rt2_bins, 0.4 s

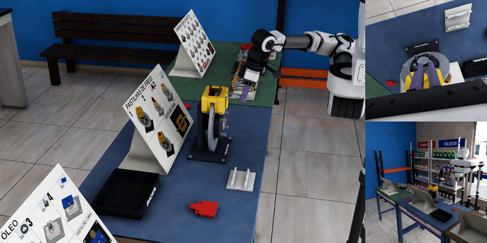R 584 -105 247, 26 3 -97, -8 100 1, 12. Base. Camera 312 1383 943, 28 -84 -47, -95 -31 -2

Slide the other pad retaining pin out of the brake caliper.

0 119 128 123 130 109 128 191 128 128 128
